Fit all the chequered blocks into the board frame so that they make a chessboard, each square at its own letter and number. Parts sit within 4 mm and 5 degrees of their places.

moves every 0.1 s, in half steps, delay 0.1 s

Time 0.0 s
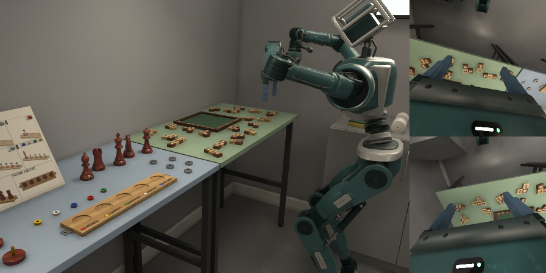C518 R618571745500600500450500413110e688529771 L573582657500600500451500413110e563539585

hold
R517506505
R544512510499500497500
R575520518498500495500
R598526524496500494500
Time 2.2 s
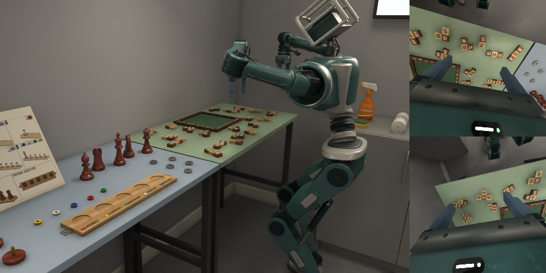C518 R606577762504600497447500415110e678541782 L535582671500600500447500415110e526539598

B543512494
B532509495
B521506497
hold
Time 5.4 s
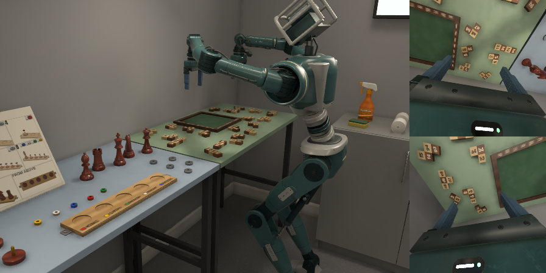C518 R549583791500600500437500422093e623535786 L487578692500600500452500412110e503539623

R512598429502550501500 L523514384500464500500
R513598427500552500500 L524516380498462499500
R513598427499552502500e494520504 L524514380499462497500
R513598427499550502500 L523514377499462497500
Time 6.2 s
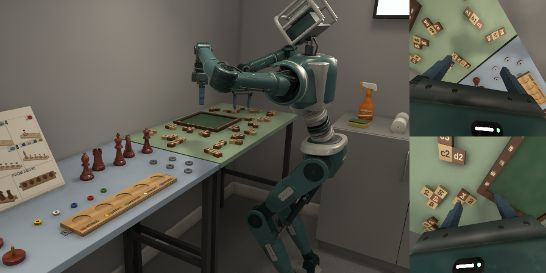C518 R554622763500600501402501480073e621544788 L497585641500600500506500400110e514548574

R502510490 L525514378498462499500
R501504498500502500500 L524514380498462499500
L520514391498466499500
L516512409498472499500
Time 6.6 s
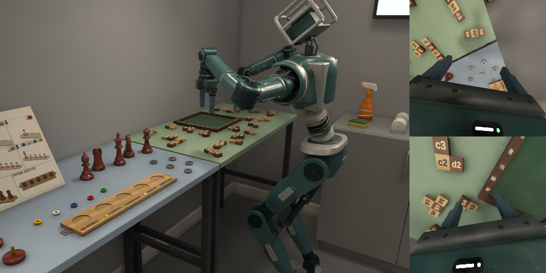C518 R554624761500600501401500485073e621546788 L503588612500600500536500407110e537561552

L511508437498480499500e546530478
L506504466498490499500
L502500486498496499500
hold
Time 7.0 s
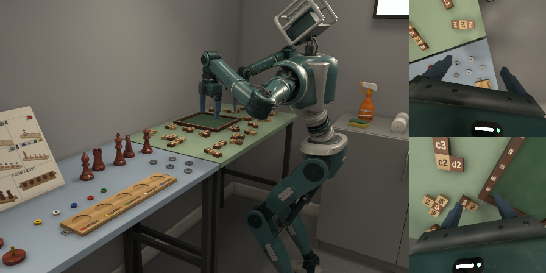C518 R554624761500600501401500485073e621546788 L504590603500600500545500411110e544565548

L501500498
hold
B500500501
B500502508
B501505521
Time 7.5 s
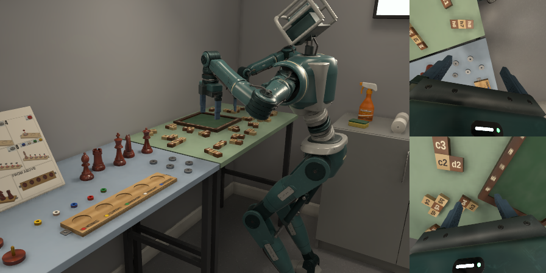C518 R554624761500600501401500485073e620546788 L505590603500600499546499411110e544565548

B502510535
B503513548
B504516560
B504518566
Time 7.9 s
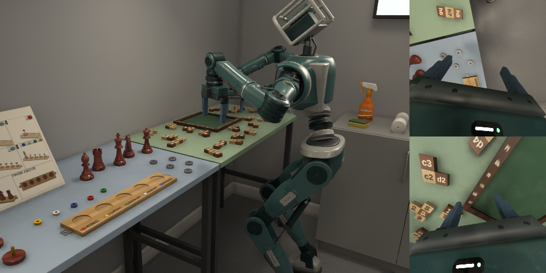C518 R539624749500600501404500473073e605546785 L509590586500600499556499417110e553565539

B504519570
B504520573
B504519570
B504517564
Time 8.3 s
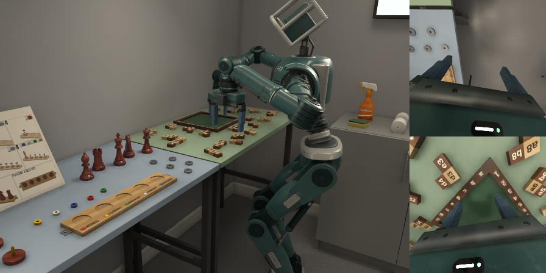C518 R516624723500600501412500453073e573546773 L521590558500600499572499431110e574565521

B503515555
B503512544
B502508531
L499500502 B501504518
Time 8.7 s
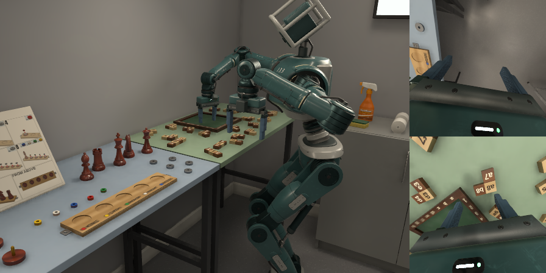C518 R503624701500600501420500440073e550546758 L534590539500600500582499443110e594565510

hold
hold
hold
hold
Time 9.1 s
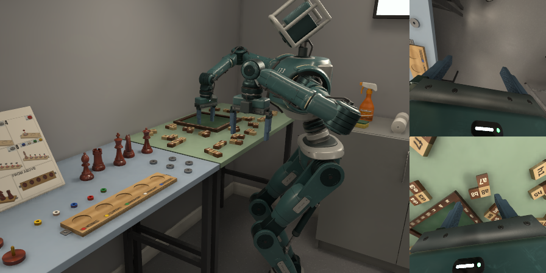C518 R502624699499600500421500438073e546546755 L536590538501600499583499445110e598565509

hold
R498508495500498500500
R494516489
R494518489500496500500
R497516492
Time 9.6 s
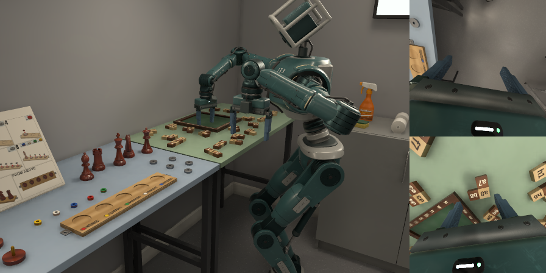C518 R501626698500600500422500438073e545547754 L536590537501600499583499445110e598565509

R497512497
R498508499
hold
hold
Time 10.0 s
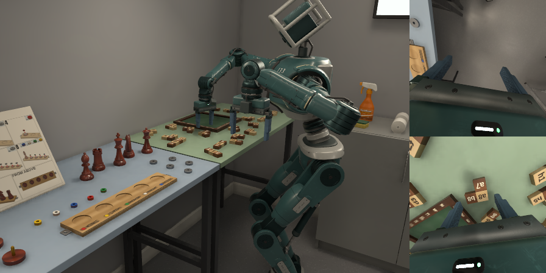C518 R500629697499600500423500436073e543548753 L536590537501600499583499445110e598565509

R500500500
hold
R499502502
R500508504498500499500
R501516507499502497500
R500522506
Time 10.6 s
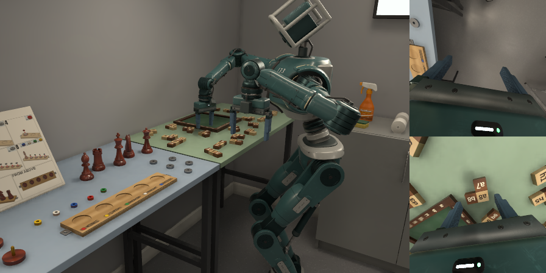C518 R500630698500600500423500437073e544549754 L536590537501600499583499445110e598565509

R500526506
R500526504
R499524502
R500516500
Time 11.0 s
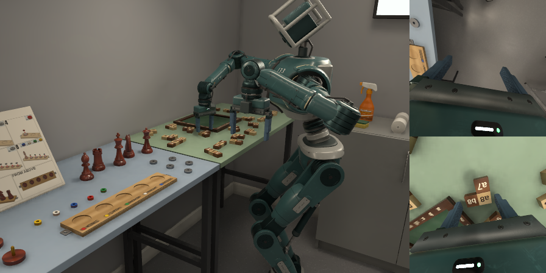C518 R501636699501600500422500437073e543551754 L536590537501600499583499445110e598565509

R501508498
R501504498
R500502500
hold
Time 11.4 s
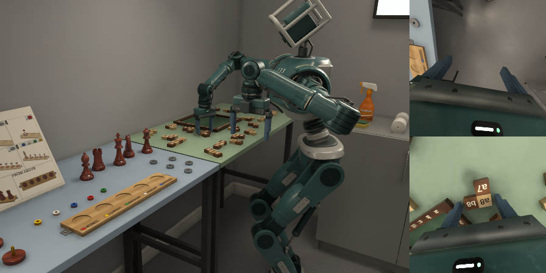C518 R500637698501600500422500437073e543552753 L536590537501600499583499445110e598565509

R500500500500500500474
hold
R500500500
hold
hold
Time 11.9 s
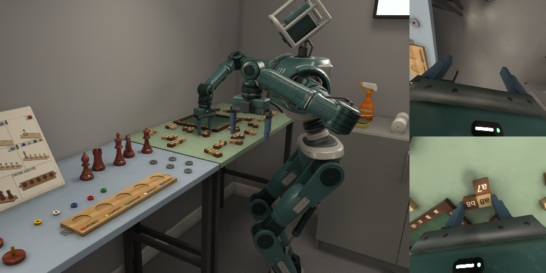C518 R500637698500600500422500437059e543552753 L536590537501600499583499445110e598565509

hold
R500490500
R498478504
R490468520500496500500
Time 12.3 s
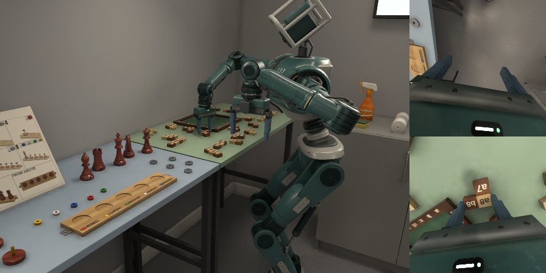C518 R500636699501600500422500437058e543552753 L536590537501600499583499445110e598565509

R477464538500492500500
R461466566500488500500
R449468591500484500500e524490521
R442478601500480500500
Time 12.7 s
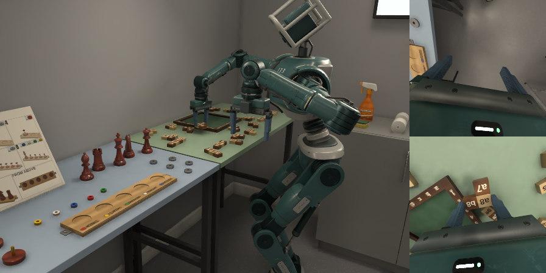C518 R494629710501600500427500432058e547550757 L536590537501600499583499445110e598565509

R441488603502480501500
R440496607502480501500
R440502607500480500500
R446506597502480501500
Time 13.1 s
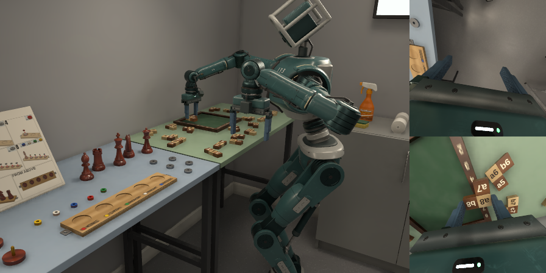C518 R481626733501600500438500422058e549551759 L536590537501600499583499445110e598565509

R455508581502484501500
R468506556502490501500
R482506527502494501500
R491506511502496501500
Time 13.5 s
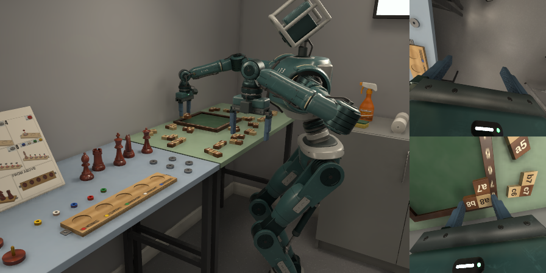C518 R473628748501600500446500416058e545555756 L536590537501600499583499445110e598565509

R497508503
hold
R500506500
hold
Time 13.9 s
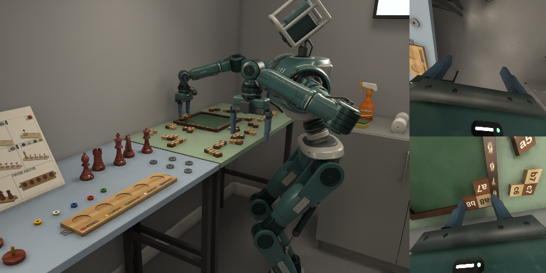C518 R472629749500600500447501415058e544556755 L536590537501600499583499445110e598565509

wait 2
R501500498
R499504497
R498506499
R498506499
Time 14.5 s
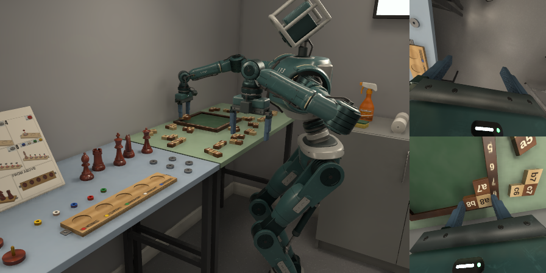C518 R472630749501600501447501415058e544556755 L536590537501600499583499445110e598565509

R500506500
R500506500
R500506500
R500506500
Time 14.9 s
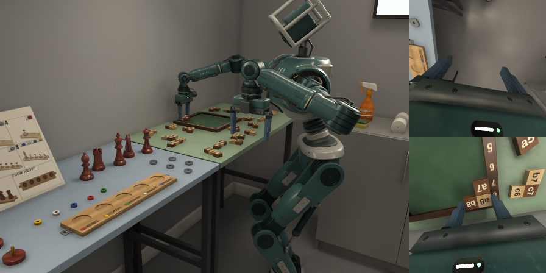C518 R472631749501600500447501415058e544557755 L536590537501600499583499445110e598565509

R500508500
R500508500
R500510500
R498510499
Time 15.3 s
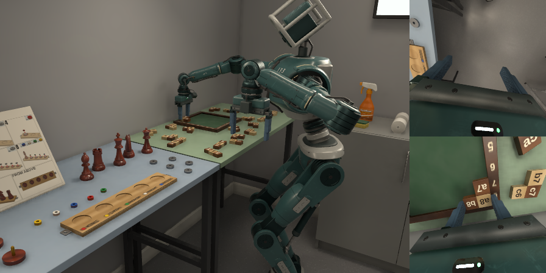C518 R472633749501600500447501415058e544558755 L536590537501600499583499445110e598565509

R496510498
hold
R500502500500500500510
R500500500499500502506
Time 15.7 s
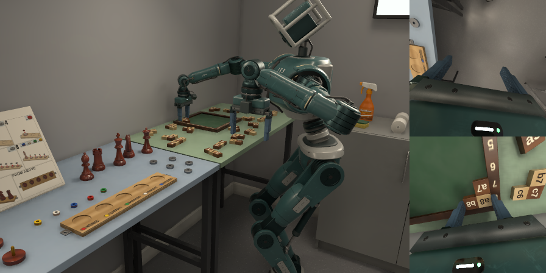C518 R471635749501600500447501415058e543559754 L536590537501600499583499445110e598565509

hold
R500500500
hold
hold
R500488500
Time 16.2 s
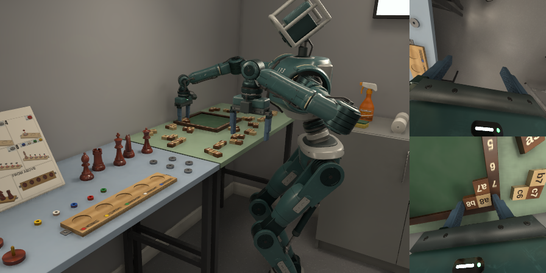C518 R471635749500600500447500415064e543559754 L536590537501600499583499445110e598565509

R501474498
R510464482e506474507
R520464463
R532472433
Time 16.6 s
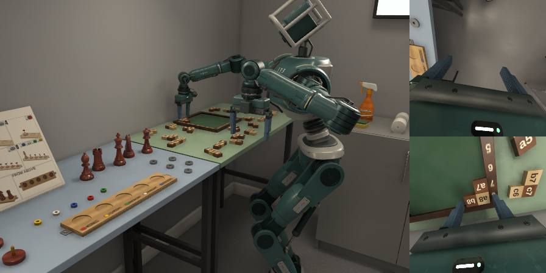C518 R472630747500600500447500415064e544556755 L536590537501600499583499445110e598565509

R544484412499498497539
R548494401499496497500
R551498395
R552500396500498500500e496486494
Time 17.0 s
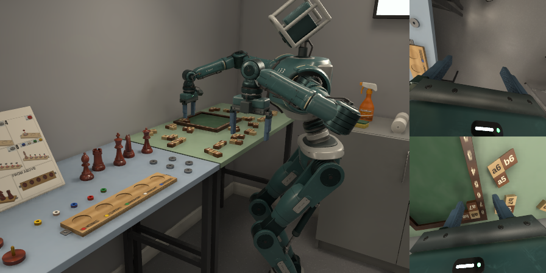C518 R481626729500600500448500414064e547551758 L536590537501600499583499445110e597565509

R552500396e488484486
R551500395498498499500e481486479
R550500397498498499500e475490472
R551500395498496499500e471490466
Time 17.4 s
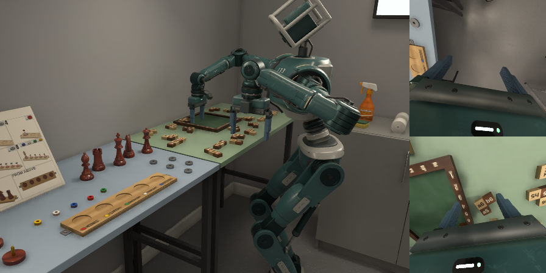C518 R492626707500600500449500414085e545548755 L536590537501600499583499445110e598565509

R552500396
R553500394
R551502395500498500500
R551502395
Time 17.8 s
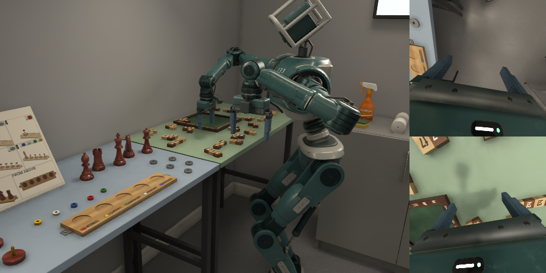C518 R504626684500600500451500413103e538546746 L536590537501600499583499445110e598565509

R550504397498498499500e460496429
R544508410498496499500e467496430
R539510423
R527508446
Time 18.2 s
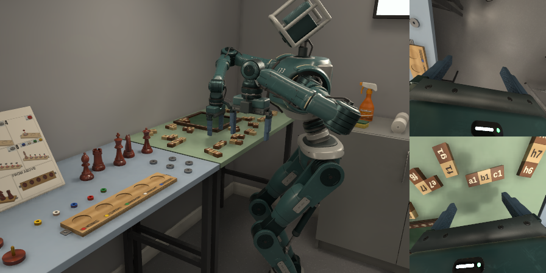C518 R514627662500600500453500412103e529545731 L536590537501600499583499445110e597565509

R515506469
R505506487
R502508496
hold
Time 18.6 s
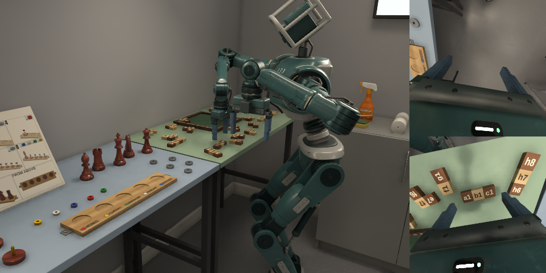C518 R518628654500600500453500412103e527546724 L536590537501600499583499445110e597565509

hold
hold
R500508500
R500516500
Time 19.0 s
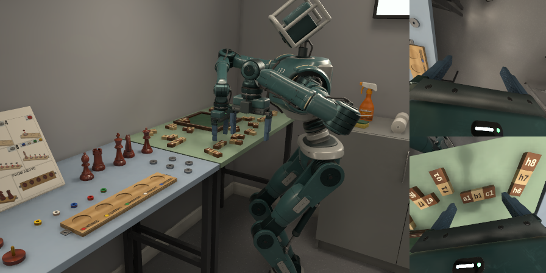C518 R518629654500600499453500412103e527547724 L536590537501600499583499445110e597565509

R500522500502498501500
R498526499
R500526500
R500524500
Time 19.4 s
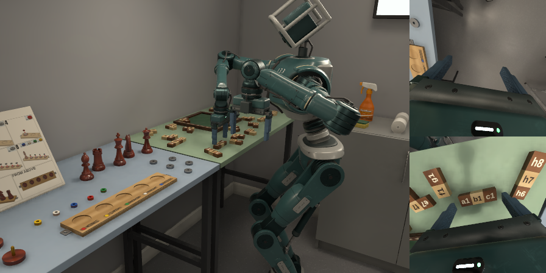C518 R518634654500600500454500411103e526549723 L536590537501600499583499445110e597565509

R501516498
R500510500
hold
hold
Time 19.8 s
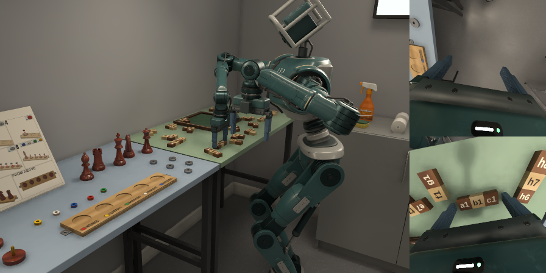C518 R518637654500600500454500411103e525552722 L536590537501600499583499445110e597565509

R500500500500500500474
hold
hold
hold
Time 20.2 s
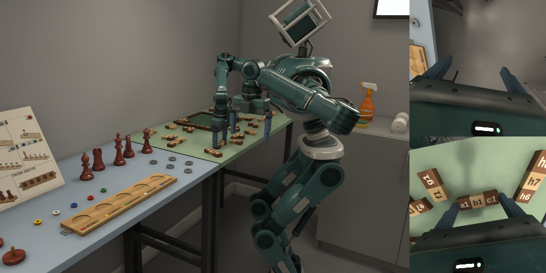C518 R518637654500600500454500411089e525552722 L536590537501600499583499445110e597565509

hold
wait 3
R500490500
R499478502500502500500
R500468511500516500500
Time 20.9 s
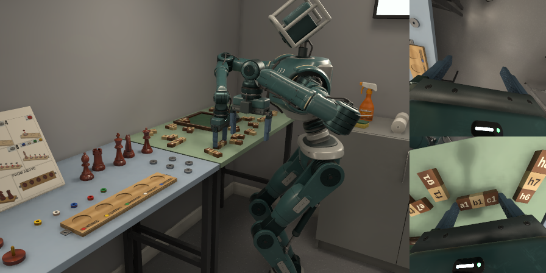C518 R518637654500600500454500411088e525551722 L536590537501600499583499445110e597565509

R501464524500534500500
R501466544498556499500
R501468559498576499500e529470555
R500476567500588500500
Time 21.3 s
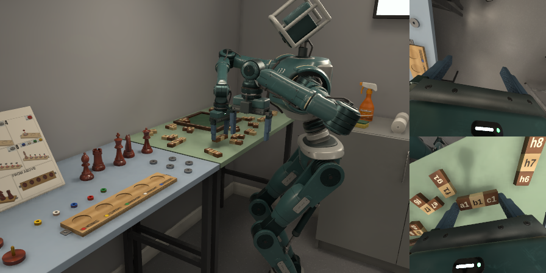C518 R518629661500600499428500431088e530545732 L536590537501600500583499445110e597565509

R502486568501590498500
R502496568501592498500
R500500567500590500500
R499500569502590501500
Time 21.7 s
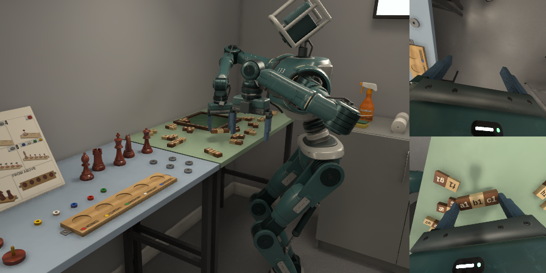C518 R519626674501600499401501484088e536543742 L536590537501600499583499445110e598565509

R501500570500590500500e544496551
R502500568500590500500e546494550
R502498568500592500500
R500500567501592498500
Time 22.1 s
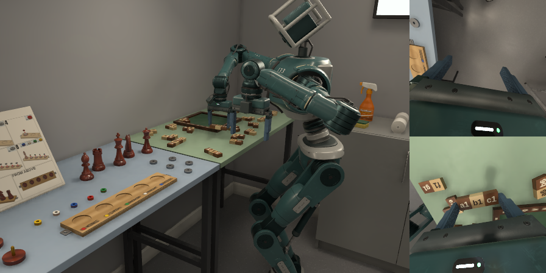C518 R519626689500600499414501550088e546543754 L536590537501600500583499445110e598565509

R500500567501590498500
R500500567500590500500
R502500568500590500500e552506535
R502502568501592498500e552518535
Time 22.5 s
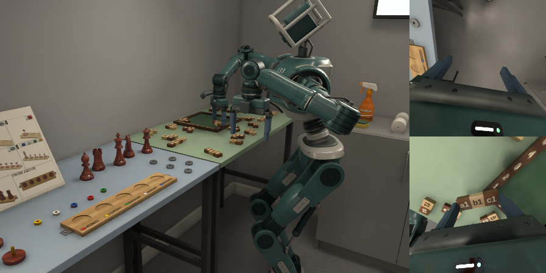C518 R518626704500600498466502594088e557546764 L536590537501600500583499445110e598565509

R498504566503590499500e552528535
R499508560502580501500e544522525
R500508552500568500500
R501506533500546500500
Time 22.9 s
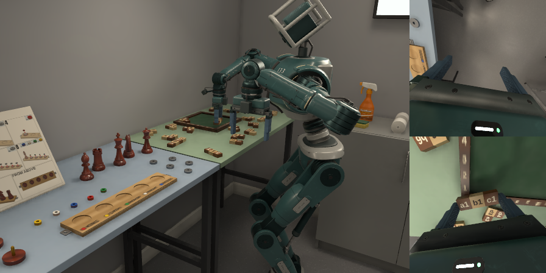C518 R518627718500600499531501595088e568550771 L536590537501600499583499445110e598565509

R500506520500526500500
R499506508500512500500
R499508502
R500506500
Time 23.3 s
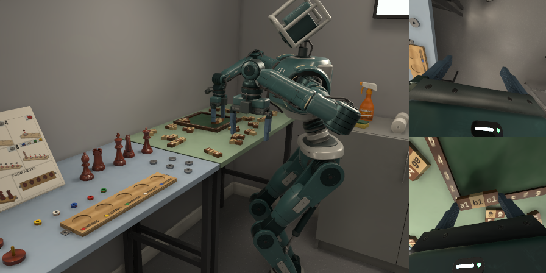C518 R518628724500600498553501585088e572552773 L536590537501600499583499445110e598565509

R500504500
hold
hold
hold
